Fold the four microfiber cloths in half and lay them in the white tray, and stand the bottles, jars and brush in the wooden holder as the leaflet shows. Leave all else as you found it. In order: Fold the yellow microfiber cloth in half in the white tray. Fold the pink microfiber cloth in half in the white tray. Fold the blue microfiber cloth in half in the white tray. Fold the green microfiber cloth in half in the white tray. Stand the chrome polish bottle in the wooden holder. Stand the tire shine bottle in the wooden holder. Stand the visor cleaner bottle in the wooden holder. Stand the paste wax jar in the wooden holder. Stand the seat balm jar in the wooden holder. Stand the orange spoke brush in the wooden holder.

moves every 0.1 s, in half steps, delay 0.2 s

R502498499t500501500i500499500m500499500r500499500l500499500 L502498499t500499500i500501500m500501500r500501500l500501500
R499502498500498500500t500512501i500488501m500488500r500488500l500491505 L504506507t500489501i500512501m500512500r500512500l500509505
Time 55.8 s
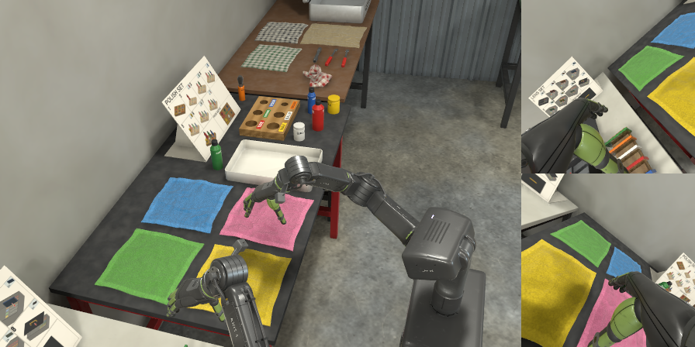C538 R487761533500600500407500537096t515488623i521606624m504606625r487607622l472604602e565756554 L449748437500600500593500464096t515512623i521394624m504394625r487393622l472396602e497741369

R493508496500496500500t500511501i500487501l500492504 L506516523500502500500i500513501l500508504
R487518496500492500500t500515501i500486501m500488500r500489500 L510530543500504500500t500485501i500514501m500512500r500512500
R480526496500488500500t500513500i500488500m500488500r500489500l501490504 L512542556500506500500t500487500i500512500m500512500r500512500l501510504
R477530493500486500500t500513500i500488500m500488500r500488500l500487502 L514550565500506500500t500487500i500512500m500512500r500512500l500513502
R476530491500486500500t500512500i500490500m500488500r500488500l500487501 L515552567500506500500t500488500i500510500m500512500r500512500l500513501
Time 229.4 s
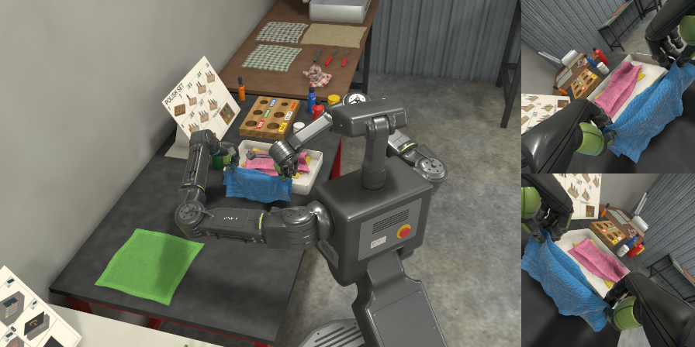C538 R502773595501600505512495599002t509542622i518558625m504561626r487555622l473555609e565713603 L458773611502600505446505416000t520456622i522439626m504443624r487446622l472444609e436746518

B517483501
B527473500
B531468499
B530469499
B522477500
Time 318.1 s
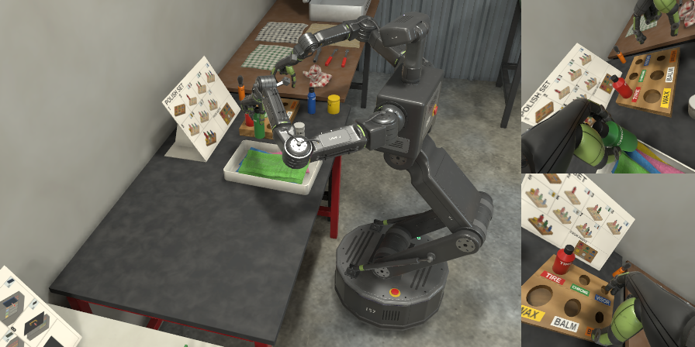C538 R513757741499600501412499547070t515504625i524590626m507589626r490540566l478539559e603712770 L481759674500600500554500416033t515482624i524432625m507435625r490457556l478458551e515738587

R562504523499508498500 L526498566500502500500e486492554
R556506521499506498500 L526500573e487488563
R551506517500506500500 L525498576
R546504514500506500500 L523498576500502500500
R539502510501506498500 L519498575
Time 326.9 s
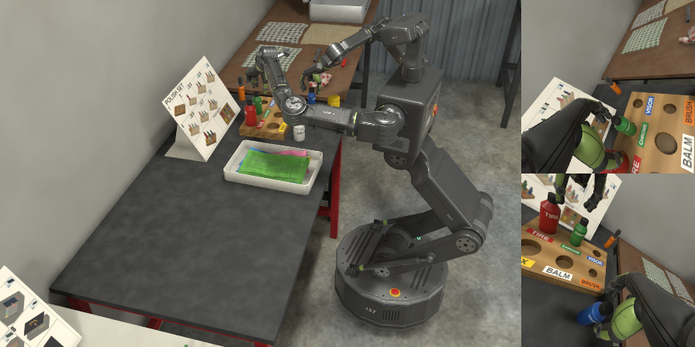C538 R539773749499600500418500557055t515512625i523582626m506582625r490540566l479539560e621720780 L485756726500600500553500415060t515491624i524416625m507415625r490460566l478461559e514732632

R501510498 L515498417
R501508498 L509498413501502498500
R501508498 L508498411501504498500
R502508499 L508500411
R502508499 L509500413498502499500
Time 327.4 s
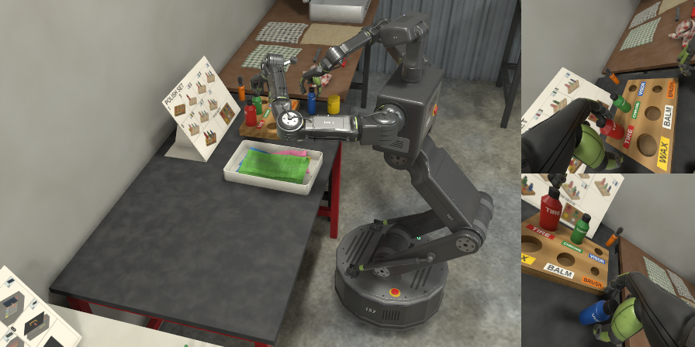C538 R539777749500600500418500557057t515511625i523583626m506582625r490540566l479539560e621722781 L489755704499600501552501414060t515491624i524416625m507415625r490460566l478461559e511736609

R502508499 L507498414498504499500e511504420
R501506498 L504500416
R500504500 L502502417500502500500
R502504501 L500502416500504500500
R502506499 L500502416
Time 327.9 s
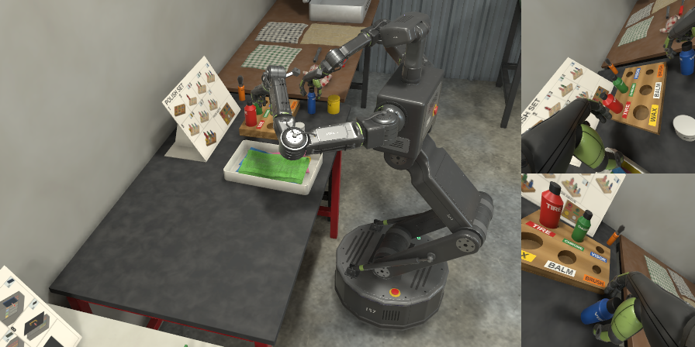C538 R539779749499600500418500557057t515511625i523583626m506582625r490540566l479539560e620723781 L490756680500600501549501413060t515491624i524416625m507415625r490460566l478461559e514738587

R502506499 L499502418498504499500
R502504501 L499504418498504499500
R502504501 L498504422500504500500
R502504501 L501502435
L501500454500502500500
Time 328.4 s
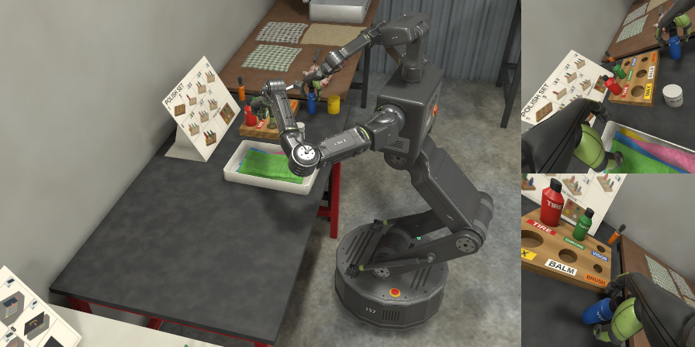C538 R539781749500600500418500557057t515511625i523583626m506582625r490540566l479539560e620724781 L490757658499600501546501411060t515491624i524416625m507415625r490460566l478461559e523739568

R502500501 L501498477
hold
L502498501498500499500
hold
hold
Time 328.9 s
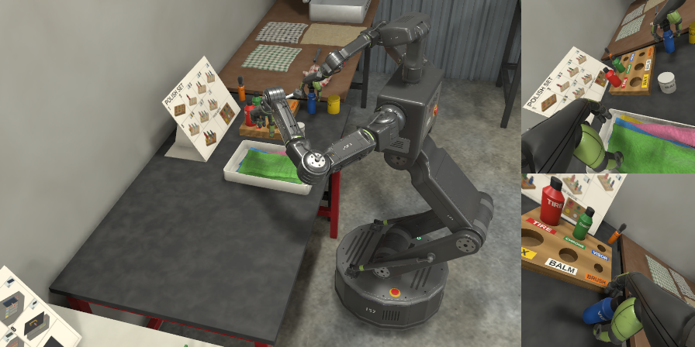C538 R539782749500600500418500557057t515511625i523583626m506582625r490540566l479539560e620724781 L489758649500600501545501411060t515491624i524416625m507415625r490460566l478461559e527739563

hold
hold
L503498503
R500498500 L503498505
hold
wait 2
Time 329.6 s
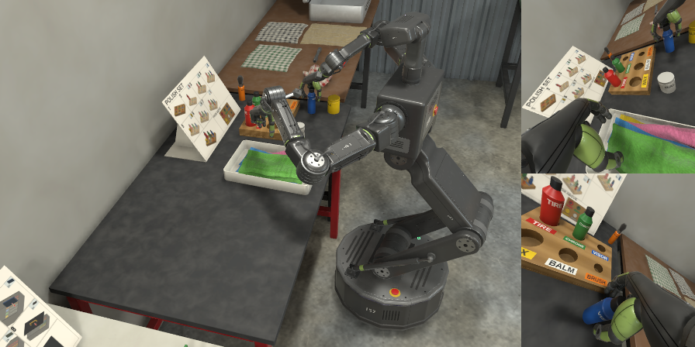C538 R538782749500600500418499557057t515511625i523583626m506582625r490540566l479539560e620724781 L489758650500600500545500411060t515491624i524415625m507415625r490460566l478461559e526739564

Rt500505500i500495500m500495500
hold
Ri500495500m500495500
Rt500504500i500495500m500495500
Rt500504500i500495500m500495500
Rt500504500i500495500m500495500
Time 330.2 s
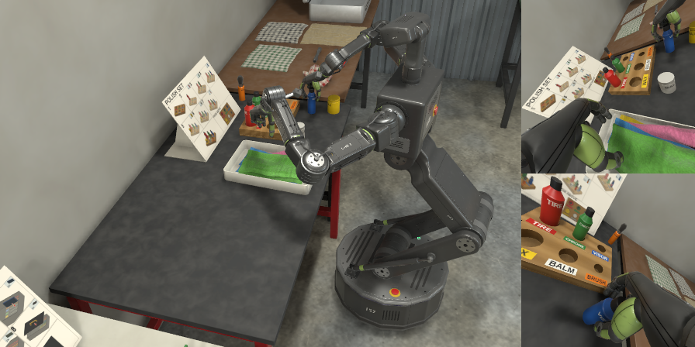C538 R538782749500600500418500557046t515516625i523577626m506577625r490540566l479539560e620724781 L489758650500600500545500411060t515491624i524416625m507415625r490460566l478461559e526739564

Rt500505500i500494500m500495500
Rt500505500i500494500m500495500
Rt500505500i500494500m500495500
Rt499505500i500494500m500495500
Rt499501500i500494500m500500499
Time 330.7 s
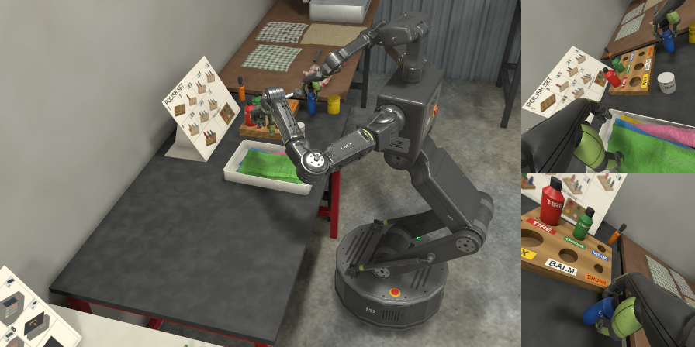C538 R538782749500600500418500557032t516521625i523568626m506569625r490540566l479539560e620724781 L489758650500600500545500411060t515491624i524416625m507415625r490460566l478461559e526739564

Rt500505499i500498499m500499499
Rt501511498i500497499m500497499r500500498l500500498
Rt502517496i499495498m500494498r500500497l501500497
Rt502514496
Rt502514497i499492498m500492498r500500497l501501497
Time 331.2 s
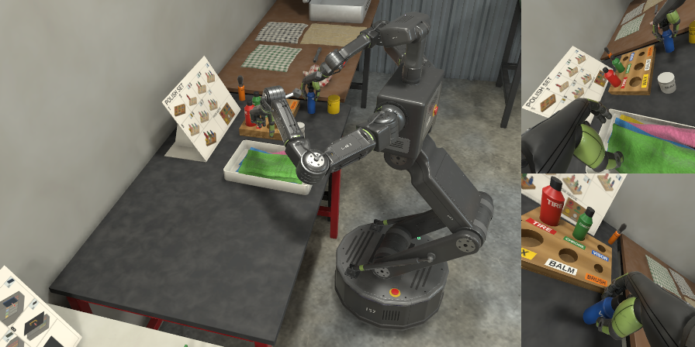C538 R538782749500600500418500557029t515523625i524566626m506568625r490540565l479539558e620724781 L489758650500600500545500411060t515491624i524416625m507415625r490460566l478461559e526739564

Rr500500497
Rt501514497l500500498
Rt501515497r500500497l500500498
Rl500500498
Rr500501497l500501498
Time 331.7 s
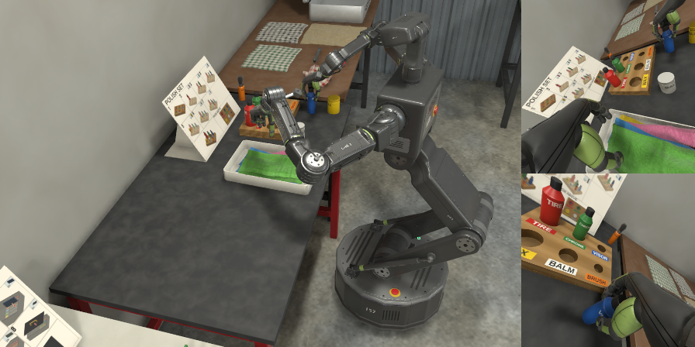C538 R538782749500600500418500557028t516523624i524566626m507567625r490540561l479540555e620724781 L489758650500600500545500411060t515491624i524416625m507415625r490460566l478461559e526739564

R502494501t501516497r500501497l500501498
R502484501t501516496l500501498
R502470501
R498456501i498492498m499492497r500501499l500501499
R491448503501502498500
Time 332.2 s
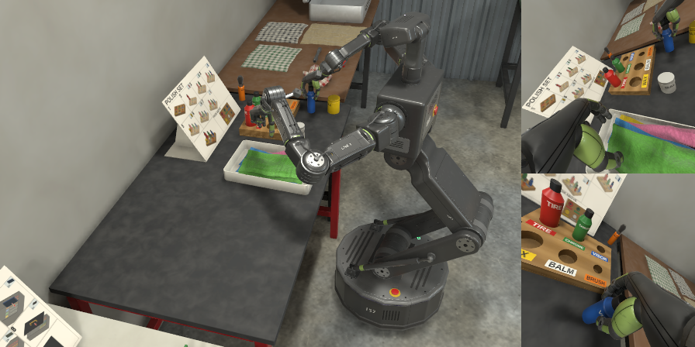C538 R538779749500600500418500557028t516524625i524566626m507568625r490541557l478541552e620723781 L489758650500600500545500411060t515491624i524416625m507415625r490460566l478461559e526739564

R479446506
R466454509r499501499
R452464515e470480483
R439476517
R430486519
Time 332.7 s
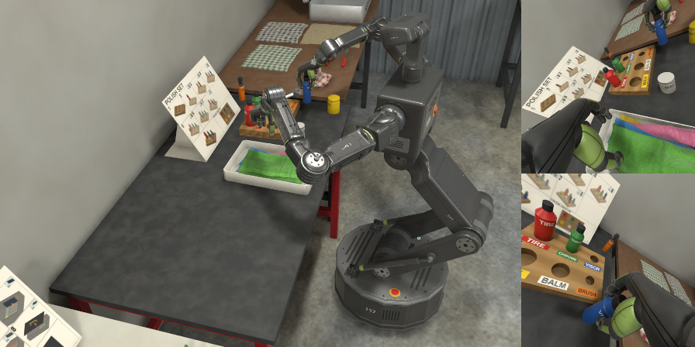C538 R530767751501600500419500558028t516523624i523566626m506567625r490542556l478542551e616717778 L489758650500600500545500411060t515491624i524416625m507415625r490460566l478461559e526740564

R427492520
R425496521
R425498521499500502500
R425500521
R425500521
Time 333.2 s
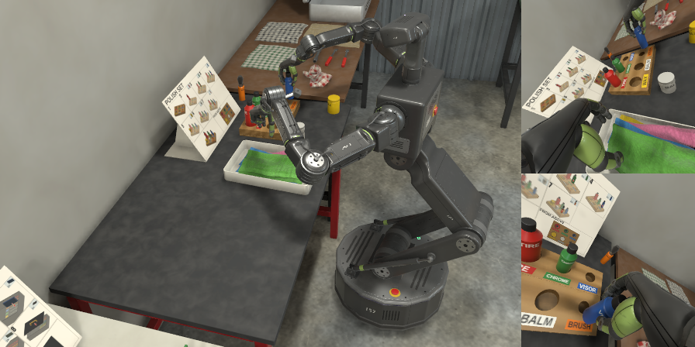C538 R510765757501600500418501558028t516524624i523566626m506567625r490542556l478542551e602718770 L489758650500600500545500411060t515491624i524416625m507415625r490460566l478461559e526740564

R427500520
R432502517
R441508516
R452512513
R463516512
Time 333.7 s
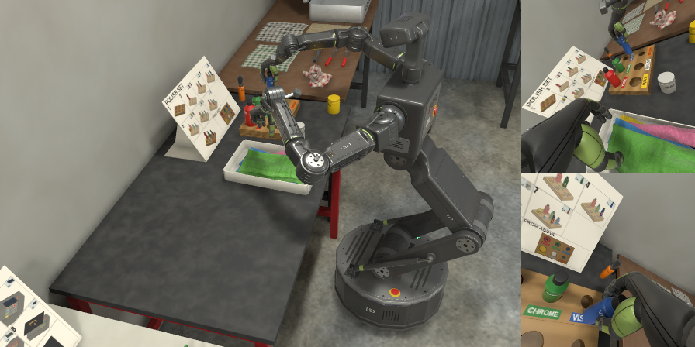C538 R490766762501600500418501558028t516524624i523566626m506567625r490542556l478542551e586722759 L489758650500600500545500411060t515491624i524416625m507415625r490460566l478461559e526740564

R477516508
R491514503500500500500
R499508502
hold
hold
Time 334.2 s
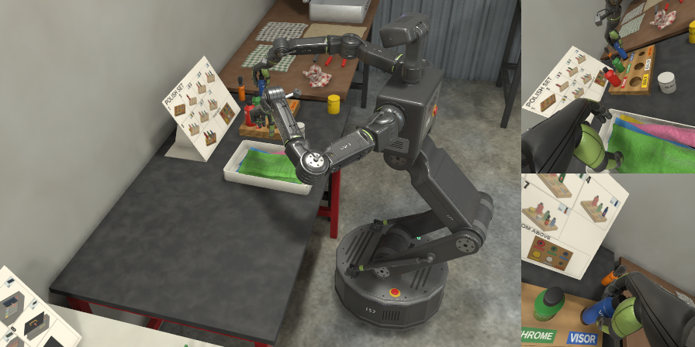C538 R484771763501600500418501558028t516524624i523566626m506567625r490542556l478542551e581725753 L489758650500600500545500411060t515491624i524416625m507415625r490460566l478461559e526740564

hold
R502498501
R502500499
R502504499t500515497r500501500
R504508499
R504508499
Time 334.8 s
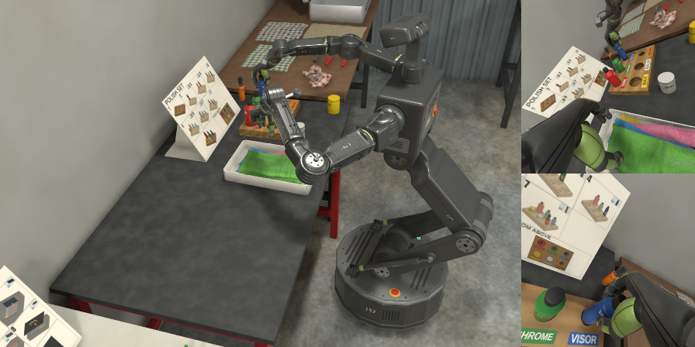C538 R484771763501600500418501558028t516523625i523566626m506567625r490543556l478542551e581726753 L489758650500600500545500411060t515491624i524415625m507415625r490460566l478461559e526740564

R504508501
R504506501
R504506499
R504506499
R502508501
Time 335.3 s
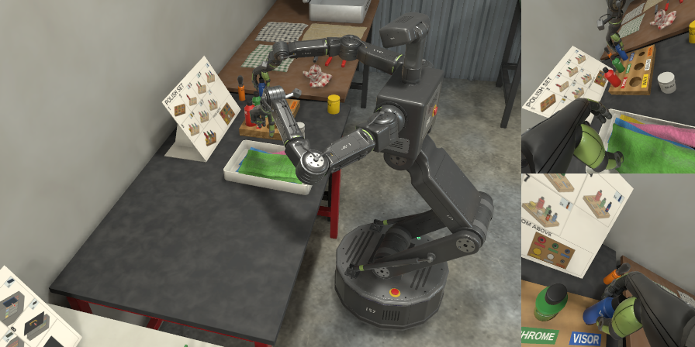C538 R484774763501600500418501558028t515523625i523566626m506567625r490543556l478542551e581727753 L489758650500600500545500411060t515491624i524415625m507415625r490460566l478461559e526740564

R502508501
R502508499
R504508499
R504508501
R504506501
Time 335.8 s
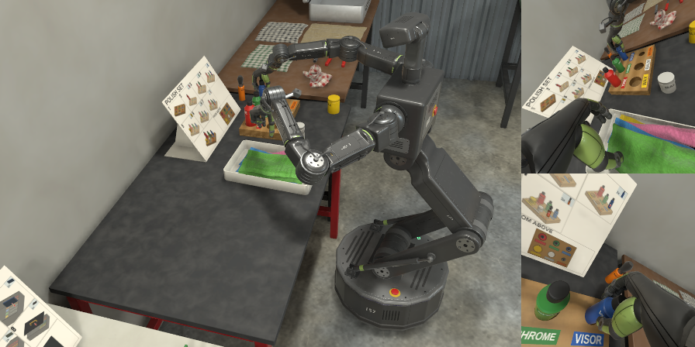C538 R484777763501600500418501558028t515523625i523566626m506567625r490543556l478542551e581728753 L489758650500600500545500411060t515491624i524415625m507415625r490460566l478461559e526740564

R504504501
R504504501
R502502501
R502502501
R504502499
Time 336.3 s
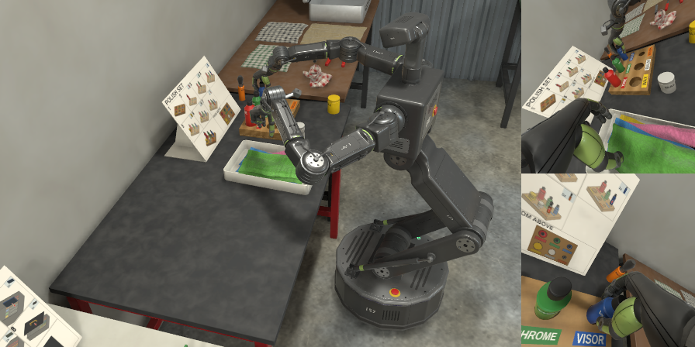C538 R484779763501600500418501558028t515523625i523566626m506567625r490543556l478542551e581729754 L489758650500600500545500411060t515491624i524416625m507415625r490460566l478461559e526740564

R504504499
R502496501
hold
hold
R504498501
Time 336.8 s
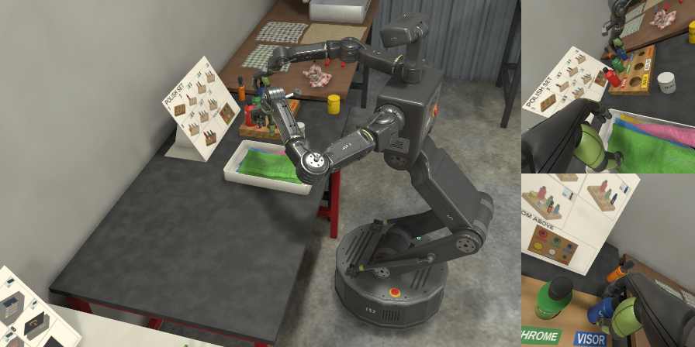C538 R484780763501600500418501558028t515523625i523565626m506567625r490543556l478542551e580729753 L489758650500600500545500411060t515491624i524415625m507415625r490460566l478461559e526740564

hold
hold
Rt501512498i500494499m500494498
Rt500504499i500498499m500498499
Rt500499500i500501500m500501500
Rt500497500i499504500m500503500
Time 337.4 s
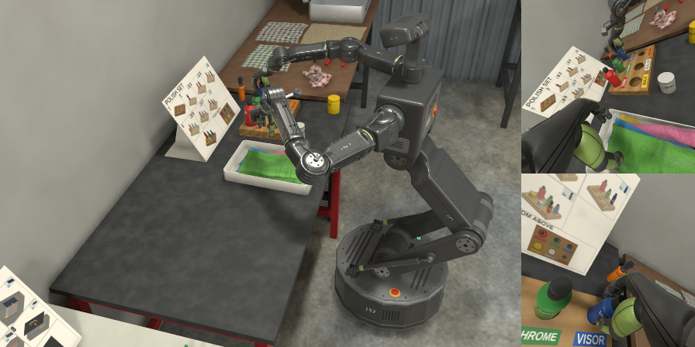C538 R484780763501600500418501558028t515523625i524565626m506567625r490543556l478542551e581729754 L489758650500600500545500411060t515491624i524415625m507415625r490460566l478461559e526740564

Rt500496500i499505500m500505500
Rt500486499i500518499m500517500r500498503l501498502
Rt500488499i500515499m500514500r500499503l500499503
Rt500493500i501511500r500498507l501498506
Rt500499500r500500504l500500504
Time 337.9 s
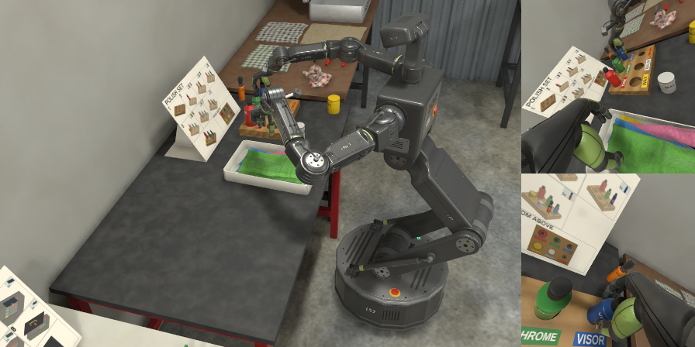C538 R484780763501600500418501558049t515514625i523577625m506578625r490542557l478541552e581729754 L489758650500600500545500411060t515491624i524416625m507415625r490460566l478461559e526740564

Rr500499503l500499502
Rr500500502l500500502
Rr500500502
Rr500500502
Rr500500502l501500501
hold
R504496499r500499501l501500501
R504488499r500499501l500499501
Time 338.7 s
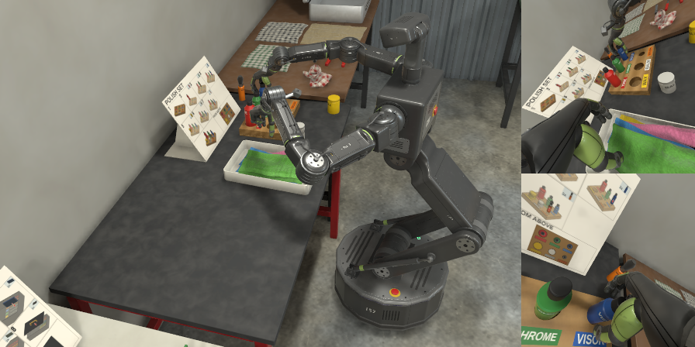C538 R484780763501600500418501558059t515510624i524583625m506584625r490541565l479540559e581729754 L489758650500600500545500411060t515491624i524416625m507415625r490460566l478461559e526740564

R504478501
R504466501
R504458499
R504452499
R509450498t500497500i500503500m500503500
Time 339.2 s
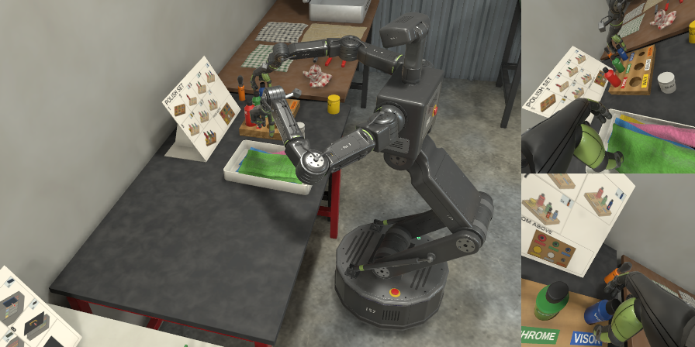C538 R484773763501600500418501558059t515510624i524583625m506584625r490540566l478539560e581726753 L489758650500600500545500411060t515491624i524415625m507415625r490460566l478461559e526740564

R518454497
R530458497
R547468495499502502500
R562478494499504502500t500494500i500506500m500506500
R574488491500504500500t500493500i500507500m500507500
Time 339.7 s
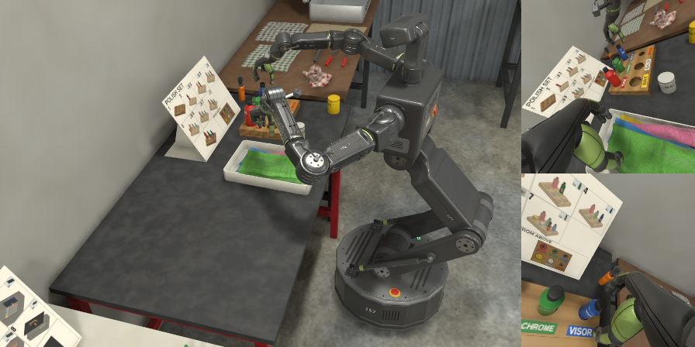C538 R490762761500600500419500558064t515507624i524586625m506586625r490540566l478539560e586720758 L489758650500600500545500411060t515491624i524415625m507415625r490460566l478461559e526740564

R579494488500506500500
R583502487500508500500
R586506486498508499500
R588508485498508499500
R590510485501510498500
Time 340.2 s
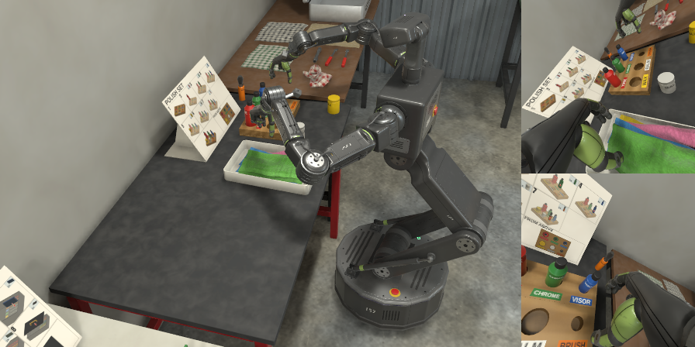C538 R511762758499600500422499563078t515500624i524593626m506593625r490540566l478539560e602716771 L489758650500600500545500411060t515491624i524416625m507415625r490460566l478461559e526740564

R589512487501510498500
R589512487498510499500
R590512485498510499500
R590512485499510498500
R586514486501510498500
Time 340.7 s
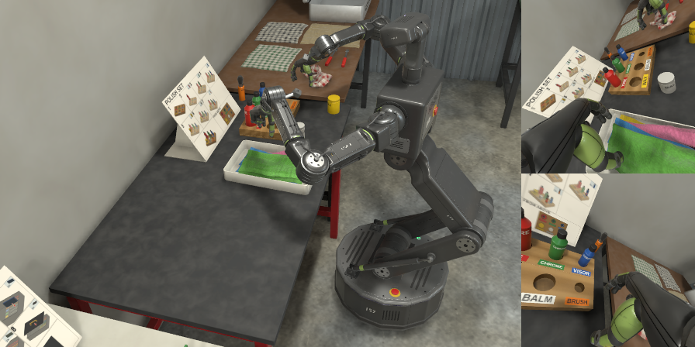C538 R534765754499600500429499570078t515500624i524593626m506593625r490540566l478539560e618717778 L489758650500600500545500411060t515491624i524415625m507415625r490460566l478461559e526740564

R579516486501510498500
R570520488499508498500e538506511
R564524490499506498500e533504508
R557528492500506500500
R552528493500506500500
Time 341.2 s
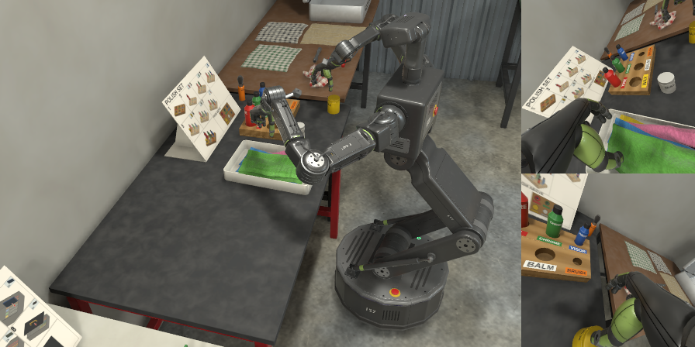C538 R555770750499600500434500575078t515500624i524593626m506593625r490540566l478539560e629718782 L489758650500600500545500411060t515491624i524416625m507415625r490460566l478461559e526740564

R542522494
R531514495499502498500
R516508496
R506502500500502500500
hold
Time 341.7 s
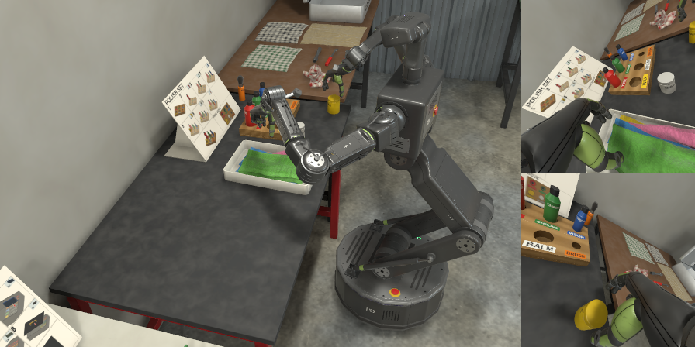C538 R564776749500600500437500578078t515500624i524593626m506593625r490540566l478539560e634721783 L489758650500600500545500411060t515491624i524416625m507415625r490460566l478461559e526740564

hold
R501506498
R501516498
R502526499
R502532499
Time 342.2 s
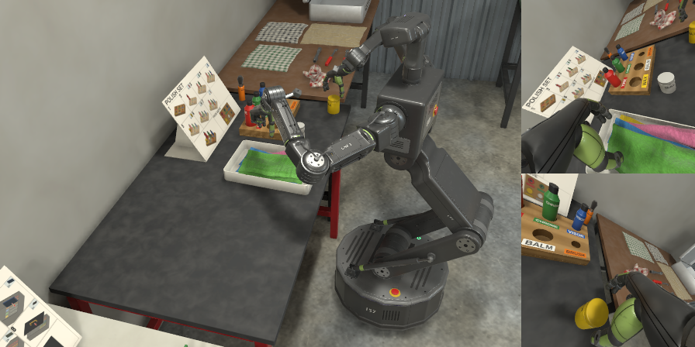C538 R564777749500600500437500578078t515500624i524593626m506593625r490540566l478539560e634722784 L489758650500600500545500411060t515491624i524416625m507415625r490460566l478461559e526740564

R502536499
R502536499
R502528499
R502518501
R502510501
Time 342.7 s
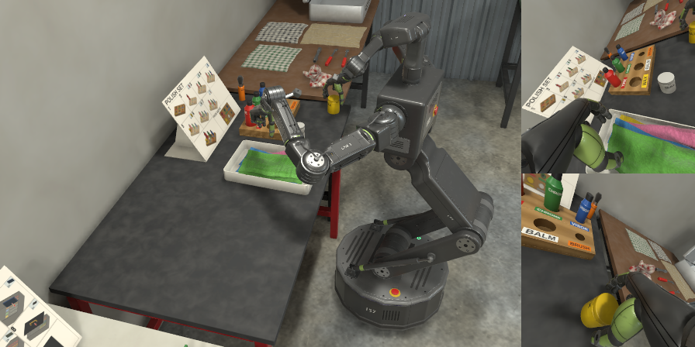C538 R564787748500600500437500578078t515500624i524593626m506593625r490540566l478539560e632726784 L489758650500600500545500411060t515491624i524416625m507415625r490460566l478461559e526740564

hold
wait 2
Rt500505500i500496500m500494500
hold
Rt500505500i500496500
Rt500505500i500496500m500495500
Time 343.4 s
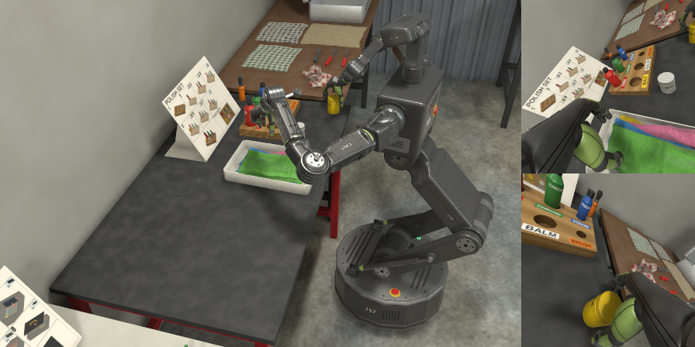C538 R564788748500600500437500578073t515502624i524591626m506591625r490540566l478539560e632727784 L489758650500600500545500411060t515491624i524416625m507415625r490460566l478461559e526740564

Rt500505500i500495500m500495500
Rt500505500m500495500
Rt500504500i500495500m500495500
Rt500504500i500495500m500495500
Rt500504500i500495500m500495500
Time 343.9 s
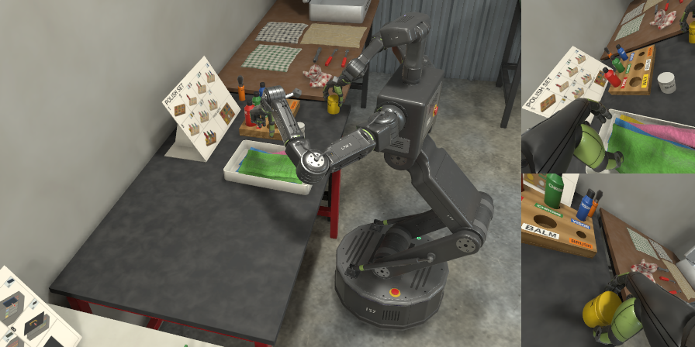C538 R564788748500600500437500578059t515509624i524585625m506583625r490540566l478539560e632727784 L489758650500600500545500411060t515491624i524416625m507415625r490460566l478461559e526740564

Rt500504500i500495500m500496500
Rt500499500i500495500m500496500
Ri500495500m501500500
Ri500495500
Rt500503500i500499500m500499500
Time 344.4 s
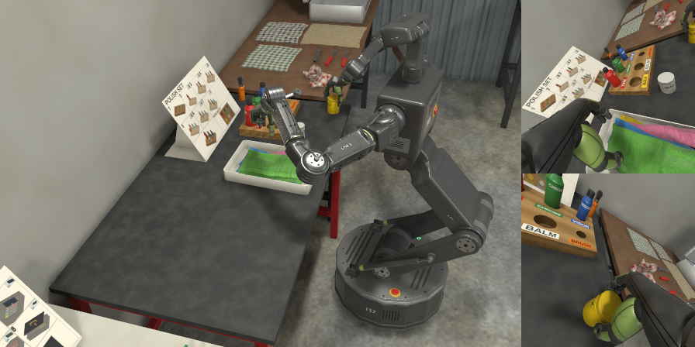C538 R564788748500600500437500578051t515512624i524577626m506577625r490540566l478539560e632727784 L489758650500600500545500411060t515491624i524416625m507415625r490460566l478461559e526740564

Rt501510499i499498499m500496499r500500498l501501499
Rt501516499i499496499m499494499r500500497l501500497
Rt501516498i499494499m500494499
Rt501515498i499492499m500492498r500500497l501500497
Ri499491499r500500497l501501497
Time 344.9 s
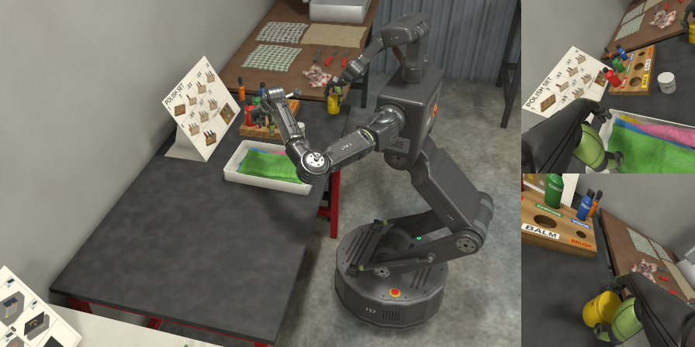C538 R564788748500600500437500578048t515513624i524576625m506577625r490540564l479539558e632727784 L489758650500600500545500411060t515491624i524415625m507415625r490460566l478461559e526740564

hold
Rr500500497l500500498
Rt500515498m500493499r500501497l500500498
hold
R502492499
R502484499r500501498l500501498
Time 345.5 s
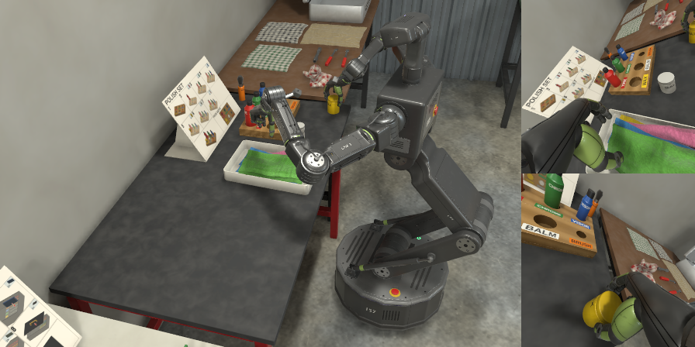C538 R564788748500600500437500578047t515513624i523576625m506576625r490540559l479540553e632727784 L489758650500600500545500411060t515491624i524416625m507415625r490460566l478461559e526740564

R498472499500498500500
R491462495
R480454490r499501499l500501499e481470492
R469454486e470466489
R460458482500498500500
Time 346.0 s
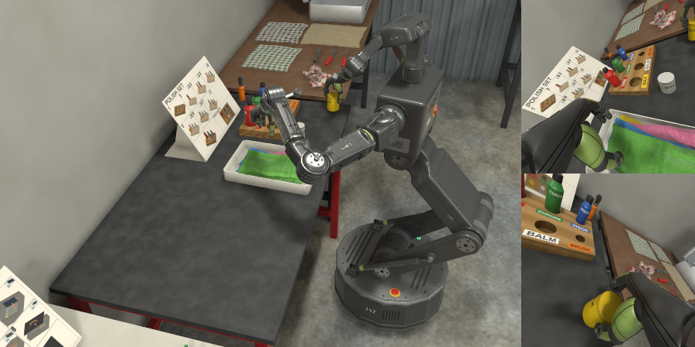C538 R563782748500600500437500577047t514513624i523576625m506576625r490541557l479541551e630723783 L489758650500600500545500411060t515491624i524416625m507415625r490460566l478461559e526740564

R452464477500496500500
R445472473
R438480469500498500500
R433488465500496500500
R432492463
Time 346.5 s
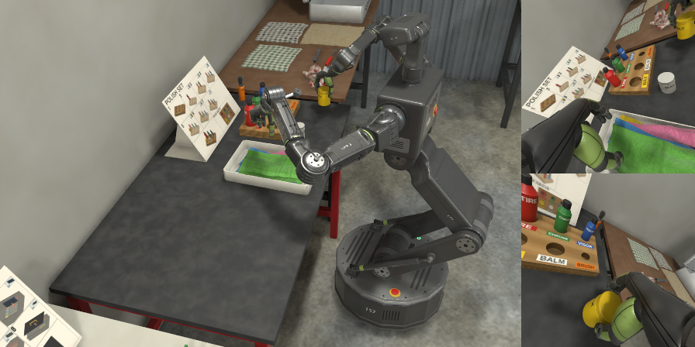C538 R549773742500600500435500576047t514513624i523576625m506576625r490542556l478542551e616717778 L489758650500600500545500411060t515491624i524415625m507415625r490460566l478461559e526740564

R432492463499496502500
R431492465
R433492465501496502500
R434494463
R436494462500498500500
